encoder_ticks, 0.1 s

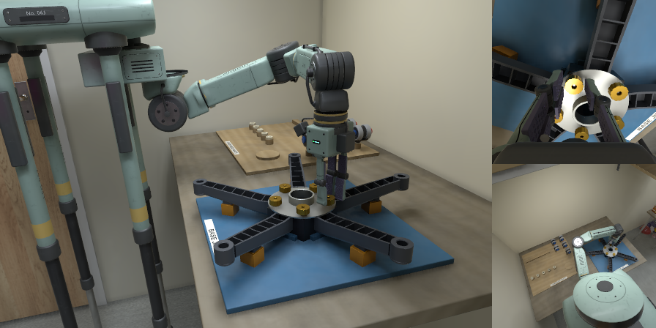R joints 9 109 89 94 -108 -90 -39, 507 -448 92, 0 0 -100, -90 -44 0, 31. Torso joints 594. Base. Camera 181 -1066 419, 23 91 -35, 96 -26 -6
2154,3283,3060,3116,814,1027,1600,31,594,0,0,2048

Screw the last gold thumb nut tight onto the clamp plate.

2155,3282,3061,3115,815,1027,1309,31,595,0,0,2048
